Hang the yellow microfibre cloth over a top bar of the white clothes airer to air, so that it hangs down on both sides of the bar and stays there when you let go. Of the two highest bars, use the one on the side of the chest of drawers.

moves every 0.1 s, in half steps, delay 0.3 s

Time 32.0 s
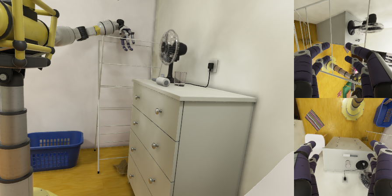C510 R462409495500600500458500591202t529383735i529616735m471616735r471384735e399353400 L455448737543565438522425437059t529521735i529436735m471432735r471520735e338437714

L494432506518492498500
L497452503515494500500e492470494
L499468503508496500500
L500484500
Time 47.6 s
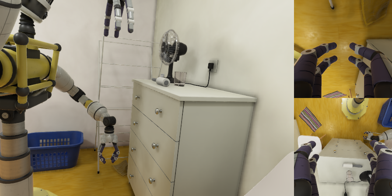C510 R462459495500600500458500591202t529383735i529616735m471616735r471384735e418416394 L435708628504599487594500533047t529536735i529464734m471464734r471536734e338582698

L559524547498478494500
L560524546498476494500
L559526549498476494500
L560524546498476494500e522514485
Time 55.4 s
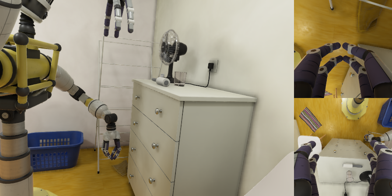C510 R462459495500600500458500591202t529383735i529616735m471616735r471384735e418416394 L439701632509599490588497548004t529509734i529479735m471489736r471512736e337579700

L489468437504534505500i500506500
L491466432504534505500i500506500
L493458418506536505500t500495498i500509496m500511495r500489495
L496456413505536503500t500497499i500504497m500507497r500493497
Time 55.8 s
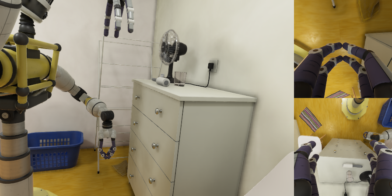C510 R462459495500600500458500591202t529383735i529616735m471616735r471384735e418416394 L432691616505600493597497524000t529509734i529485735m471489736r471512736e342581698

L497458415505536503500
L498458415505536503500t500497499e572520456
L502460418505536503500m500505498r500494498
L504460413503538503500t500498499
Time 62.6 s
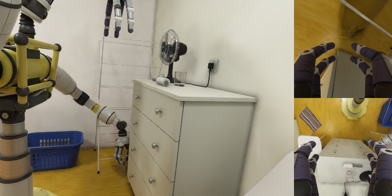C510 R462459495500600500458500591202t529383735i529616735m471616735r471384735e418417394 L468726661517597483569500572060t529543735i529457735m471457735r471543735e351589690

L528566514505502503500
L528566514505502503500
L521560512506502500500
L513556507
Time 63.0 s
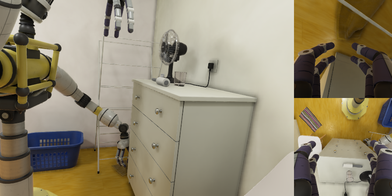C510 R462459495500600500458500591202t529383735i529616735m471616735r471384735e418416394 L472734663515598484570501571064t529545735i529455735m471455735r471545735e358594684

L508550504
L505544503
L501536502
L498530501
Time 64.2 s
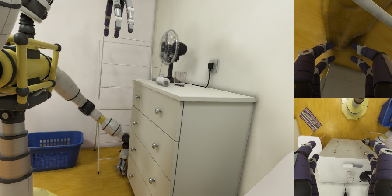C510 R462459495500600500458500591202t529383735i529616735m471616735r471384735e418416394 L477758665514598486571500570064t529544735i529455735m471455735r471545735e372604665

Lt500495500m500505500r500495500
Lt500495500m500505500r500495500
Lt500495500m500505500r500495500
Lt500494500m500505500r500495500
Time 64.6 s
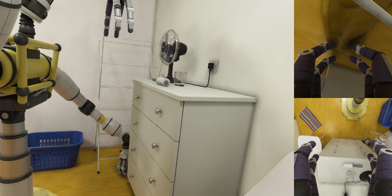C510 R462459495500600500458500591202t529383735i529616735m471616735r471384735e418417394 L477758665513598486571500570060t529541735i529456735m471460735r471540735e373604664

Lt500494500m500505500r500495500
Lt500494500m500505500r500495500
Lt500494500m500505500r500495500
Lt500494499m500505500r500495500
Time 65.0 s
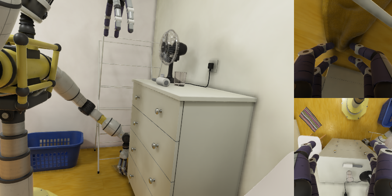C510 R462459495500600500458500591202t529383735i529616735m471616735r471384735e418417394 L477758666514598487571500570055t529536735i529455735m471466735r471534735e373604665

Lt500493499m500505500r500495500
Lt500494500m500505500r500495500
Lt500495500m500505500r500495500
Lt500495500m500505500r500495500
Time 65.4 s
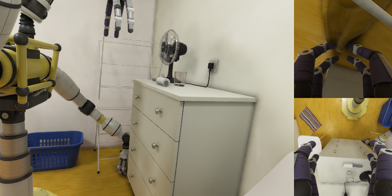C510 R462459495500600500458500591202t529383735i529616735m471616735r471384735e418417394 L477758666514598487571500570049t529529735i529455735m471472735r471528735e373604665

Lt500494500m500505500r500495500
Lt500494500m500505500r500495500
Lt500494500m500505500r500495500
Lt500493499m500505500r500495500
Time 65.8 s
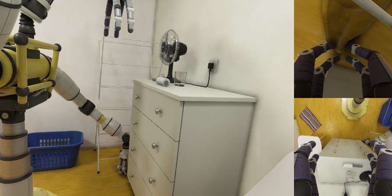C510 R462459495500600500458500591202t529383735i529616735m471616735r471384735e418417394 L477758666514598487571500570043t529523735i529455735m471478735r471522735e373604665

Lt500498499m500505500r500495500
Lm500505500r500495500
Lm500505500r500495500
Lm500505500r500495500
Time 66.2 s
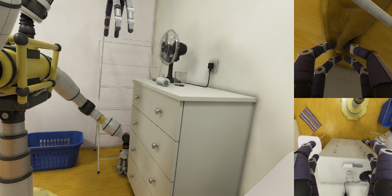C510 R462459495500600500458500591202t529383735i529616735m471616735r471384735e418417394 L477758666514598487571499570038t529518735i529454735m471483735r471517735e373604665

Lm500506499r500494499
L497506499500500500500m500503499r500497499
Lt500492497i500512498m500514494r500486494
L497504499t500484493i500525493m500525487r500475487
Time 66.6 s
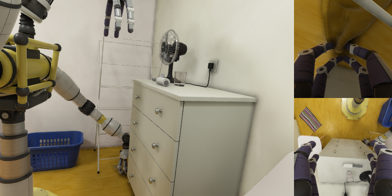C510 R462459495500600500458500591202t529383735i529616735m471616735r471384735e418417394 L477758666513598487571500570036t529517734i529455734m471489736r471511736e373604665

L497502499t500479491i500533490m500534482r500466482
L500498500t500485493i500524492m500534482r500466482
Lt500490496m500535482r500465482
Li500516495
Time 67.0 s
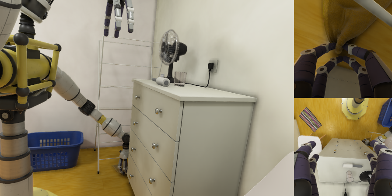C510 R462459495500600500458500591202t529383735i529616735m471616735r471384735e418417394 L477758665513598487571500570007t529505729i529472730m471490735r471510735e373604664

hold
Lt500490495i500517494m500536482r500464482
Lt500489495
hold
Li500517494
Lt500489495i500518494r500463481
hold
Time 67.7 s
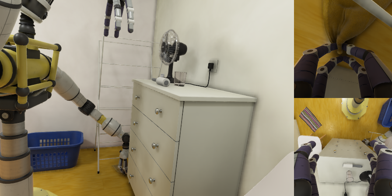C510 R462459495500600500458500591202t529383735i529616735m471616735r471384735e418417394 L477758665513598487571500570003t529502730i529474730m471491736r471509736e372604665

Lt500488494
Li500519493m500537481
hold
L500498500
L499486498
L497470499
L496452499
L492438496
L488428487
L479420479
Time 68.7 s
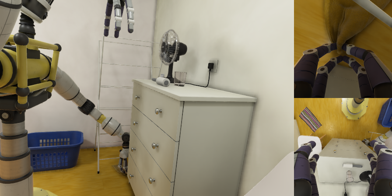C510 R462459495500600500458500591202t529383735i529616735m471616735r471384735e418417394 L477755665514598487571499570002t529502730i529474731m471491736r471509736e370603668

L468412470
L457410463
L446414456497506503500
L441422451497510505500
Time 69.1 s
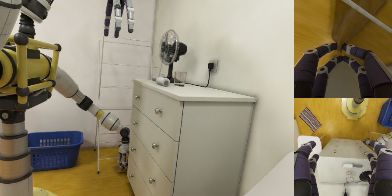C510 R462459495500600500458500591202t529383735i529616735m471616735r471384735e418417394 L475742663514598488571498570002t529502730i529474731m471491736r471509736e362596680

L435430447498512507500
L432440444498516507500e473460534
L434446443499518509500
L435450441500520508500
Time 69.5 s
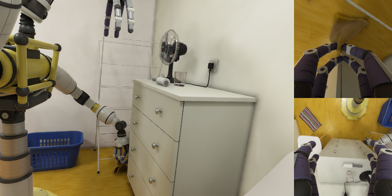C510 R462459495500600500458500591202t529383735i529616735m471616735r471384735e419417394 L464722654514598489573497568002t529502730i529474731m471491736r471509736e350587692

L437450434500522508500
L438446427502522508500
L446446422502526508500
L453446416502532508500
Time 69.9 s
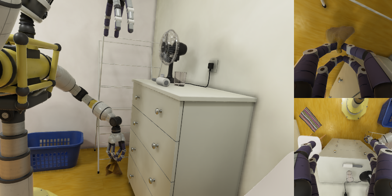C510 R462459495500600500458500591202t529383735i529616735m471616735r471384735e418416394 L450710642511599490580497559002t529502730i529474731m471491736r471509736e344579698

L465450415504534507500
L472452419504536505500
L479460427504536505500
L489466438504534505500
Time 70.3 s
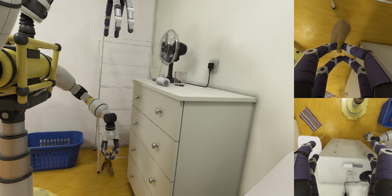C510 R462459495500600500458500591202t529383735i529616735m471616735r471384735e418416394 L438698626507599492590497543002t530502730i529474731m471491736r471509736e343577700

L493466429502534506500
L492458414504536505500e558516471
L494454414505536503500e565516467
L496454413505536503500
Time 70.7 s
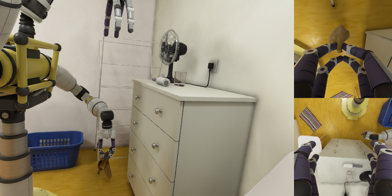C510 R462459495500600500458500591202t529383735i529616735m471616735r471384735e418416394 L433689611504600495598497520002t530502730i529474731m471491736r471509736e349579697

L499456416503536503500
L503456415503538503500
L503458417503538503500
L505456417503536503500
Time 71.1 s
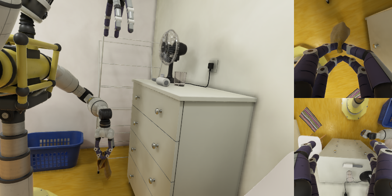C510 R462459495500600500458500591202t529383735i529616735m471616735r471384735e418416394 L431680594502600498600498494002t530502730i529475731m471491736r471509736e361582691

L507456416501536502500
L510456417501536502500
L512458419501536502500
L515458420501536502500
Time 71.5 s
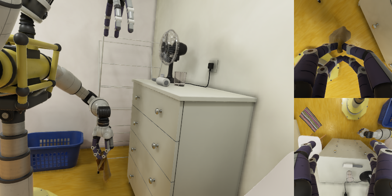C510 R462459495500600500458500591202t529383735i529616735m471616735r471384735e418416394 L431671577501600500595499468002t530502730i529475731m471491736r471509736e375586681

L518456417498538501500
L518456417498538501500
L519458421498536501500
L521456420498536501500
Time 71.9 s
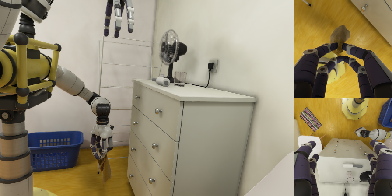C510 R462459495500600500458500591202t529383735i529616735m471616735r471384735e418416394 L434662560500600501583500444002t530502730i529475731m471491736r471509736e390586669

L522458422498534501500
L521458420498534501500
L517464434499528498500
L512470446497524499500e546462460
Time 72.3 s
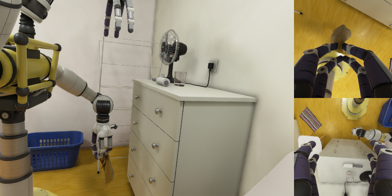C510 R462459495500600500458500591202t529383735i529616735m471616735r471384735e418416394 L438653543500600500564500423002t530502730i529475731m471491736r471509736e404584655

L510480463497516499500e540454479
L507486477497510499500e529460491
Le513480500
L501498497
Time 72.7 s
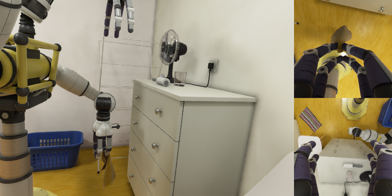C510 R462459495500600500458500591202t529383735i529616735m471616735r471384735e418416394 L441645529500600501546501411002t530502730i529475731m471491736r471509736e416578642

L503500501498500501500
hold
L500500500
hold
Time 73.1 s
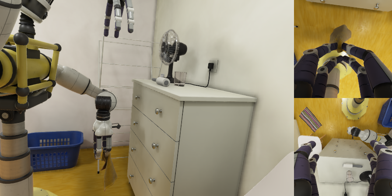C510 R462459495500600500458500591202t529383735i529616735m471616735r471384735e418416394 L442643525500600500542500409002t530502730i529475731m471491736r471509736e420573640

hold
hold
hold
hold
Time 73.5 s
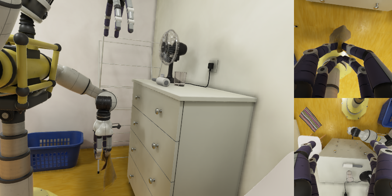C510 R462459495500600500458500591202t529383735i529616735m471616735r471384735e418416394 L442643525500600500542500409002t530502730i529475731m471491736r471509736e420573641

hold
R500498500
R500494500e502496499 L500494500e502490499
R498484501e506490500 L501484502e503476501
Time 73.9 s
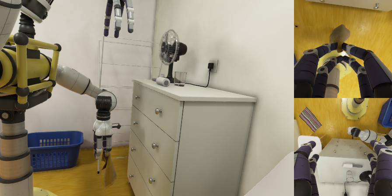C510 R462459495500600500458500591202t529383735i529616735m471616735r471384735e418416394 L442643525500600500542500409002t530502730i529475731m471491736r471509736e420573641

R498472501e508482500 L503472501e503464501
R500464500e508474500 L500462500500502500500e500456500
R500458500e509468501 L499456498e500450500
R500448500e507462502 L500448500e502444499
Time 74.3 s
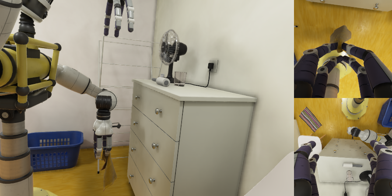C510 R462457495500600500458500591202t529383735i529616735m471616735r471384735e419416394 L442642526500600500542500409002t530502730i529475731m471491736r471509736e420571641

R500448500e503460503 L498448501e503446501
R500454500e503462503 L498454501e501450502
R502460499e504464501 L500460500e500456500
R502458499e504462501 L502458499e500454500
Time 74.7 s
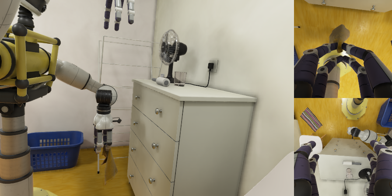C510 R461448495500600500458500591202t529383735i529616735m471616735r471384735e420409394 L442632525500600500541500409002t530502730i529475731m471491736r471509736e421560641

R500458500e504462501 L500456500e500454500
R500458500e504460499 L500458500e500452500
R500460500e504460501 L500458500e498454501
R500456500e504460501 L500456500e500452500
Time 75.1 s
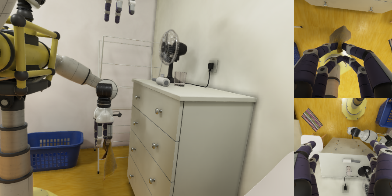C510 R461438495500600500458500591202t529383735i529616735m471616735r471384735e421401395 L442623525500600500541500409002t530502730i529475731m471491736r471509736e421550641

R501454502e504460501 L500454500e501452502
R501454502e503460501 L500456500e501452502
R500460500e504462499 L500458500e500456500
R500462500e504462499 L500460500e500456500
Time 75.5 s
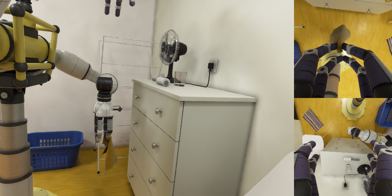C510 R461429495500600500458500591202t529383735i529616735m471616735r471384735e422393395 L442614525500600500541500409002t530502730i529475731m471491736r471509736e421540641

R500458500e504460499 L500458500e500454500
R500456500e504460501 L500456500e501452502
R500456500e504462501 L500454500e501454502
R502458499e504462501 L500456500e501454502
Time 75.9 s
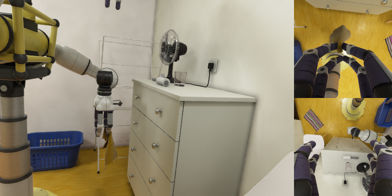C510 R462420495500600500458500591202t529383735i529616735m471616735r471384735e423384395 L442605525500600500541500409002t530502730i529475731m471491736r471509736e421531641

R500458500e504464501 L500458500e500456500
R500458500e506464500 L500458500e500456500
R500462500e506464498 L500460500e500456500
R500468500e507466496 L500468500e498458501
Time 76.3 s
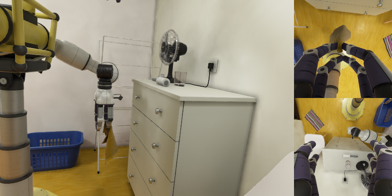C510 R462411495500600500458500591202t529383735i529616735m471616735r471384735e424376395 L442596525500600500541500409002t530502730i529475731m471491736r471509736e421521641

R500476500e509474495 L500476500e498466501
R500486500e508488498 L500488500e498480501
Re506500500
hold
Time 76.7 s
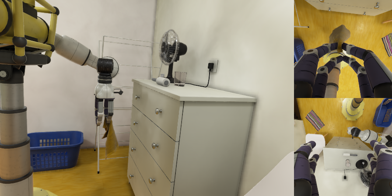C510 R462403495500600500458500591202t529383735i529616735m471616735r471384735e425368395 L442587525500600500541500409002t530502730i529475731m471491736r471509736e421512641

hold
R498498501
hold
hold
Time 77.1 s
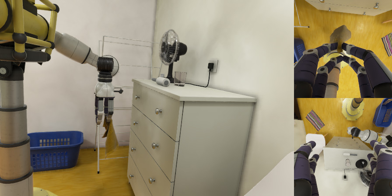C510 R462402495500600500458500591202t529383735i529616735m471616735r471384735e426367394 L442586525500600500541500409002t530502730i529475731m471491736r471509736e421509641

hold
hold
hold
hold
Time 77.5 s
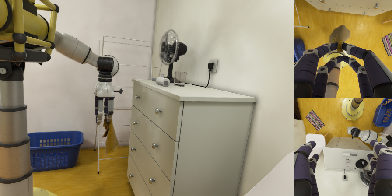C510 R462401495500600500458500591202t529383735i529616735m471616735r471384735e426367394 L442586525500600500541500409002t530502730i529475731m471491736r471509736e421509641

hold
hold
hold
hold
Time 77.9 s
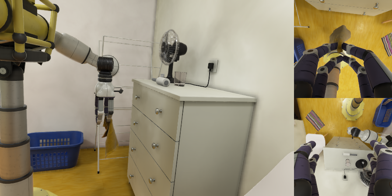C510 R462401495500600500458500591202t529383735i529616735m471616735r471384735e426367394 L442586525500600500541500409002t530502730i529475731m471491736r471509736e421509641

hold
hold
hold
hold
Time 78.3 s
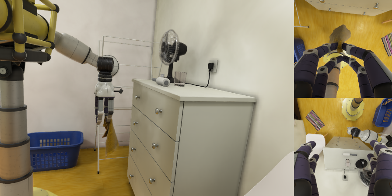C510 R462401495500600500458500591202t529383735i529616735m471616735r471384735e426367394 L442586525500600500541500409002t530502730i529475731m471491736r471509736e421509641

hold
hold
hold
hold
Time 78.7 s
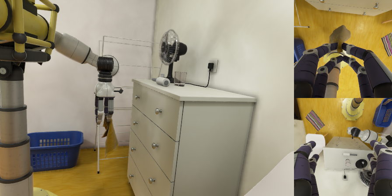C510 R462401495500600500458500591202t529383735i529616735m471616735r471384735e426367394 L442586525500600500541500409002t530502730i529475731m471491736r471509736e421509641

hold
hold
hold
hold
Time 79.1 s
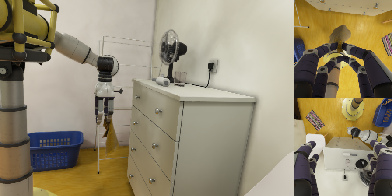C510 R462401495500600500458500591202t529383735i529616735m471616735r471384735e426367394 L442586525500600500541500409002t530502730i529475731m471491736r471509736e421509641

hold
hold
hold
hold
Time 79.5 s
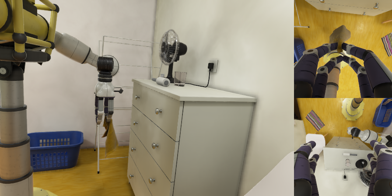C510 R462401495500600500458500591202t529383735i529616735m471616735r471384735e426367394 L442586525500600500541500409002t530502730i529475731m471491736r471509736e421509641

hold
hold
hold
R500506492502496499500e493500485 L502484499
R501514483503490497500e487498466 L504466501
